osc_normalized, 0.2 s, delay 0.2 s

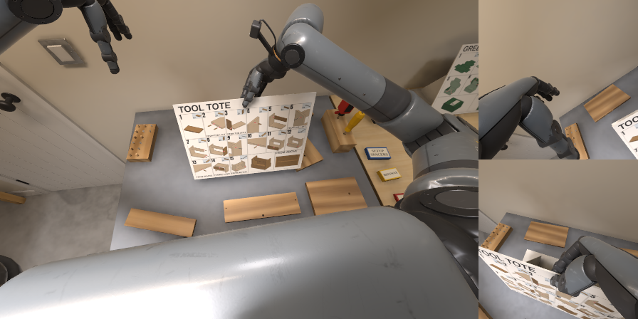R 504 -92 302, -41 51 -75, 87 -4 -50, 0, tips 17 38 123, 24 51 125, 6 53 125, -13 54 120. L 537 184 464, 0 0 -100, -100 0 0, 96, tips 17 13 122, 29 -106 123, 6 -107 125, -18 -107 121. Base. Head -9 62. Camera 114 -10 697, 46 -7 -89, -16 -99 0

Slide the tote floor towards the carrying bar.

[0.036, -0.223, 0.002, 0.000, 0.000, 0.000, 1.00, 0.000, 0.000, 0.000, 0.000, 0.000, 0.000, 0.000, 0.000, 0.000, 0.000, 0.000, 0.000, 0.000, 0.000, 0.000, 0.000, 0.000, 0.000, -1.00, 0.000, 0.000, 0.000, 0.000, 0.000, 0.000, 0.000, 0.000, 0.000, 0.000, 0.000, 0.000, 0.000, 0.000, 0.000, 0.000, 0.000]
